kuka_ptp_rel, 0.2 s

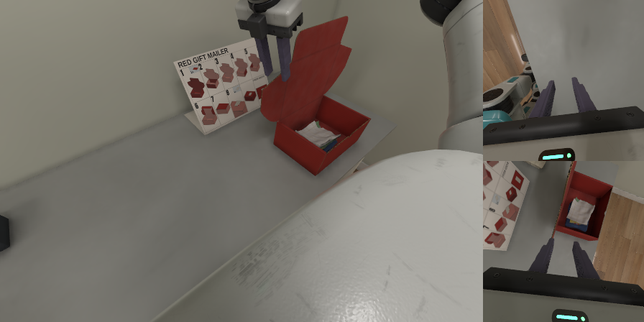R joints 122 53 -110 90 89 -107 108, 487 -416 343, 3 -38 -93, -97 -22 6, 43. L joints 110 88 -116 130 94 -78 -46, 319 321 162, 1 -18 -98, 100 6 0, 40. Torso joints 396. Base. Head -36 50. Camera 132 -45 581, 52 -38 -76, -59 -81 0

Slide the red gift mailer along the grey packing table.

R: PTP_REL {A1 -1.51, A2 -3.96, A3 0.04, A4 -3.41, A5 -0.62, A6 0.26, A7 6.04}
L: PTP_REL {A1 -0.07, A2 0.00, A3 -0.06, A4 -0.03, A5 -0.07, A6 0.09, A7 -0.04}
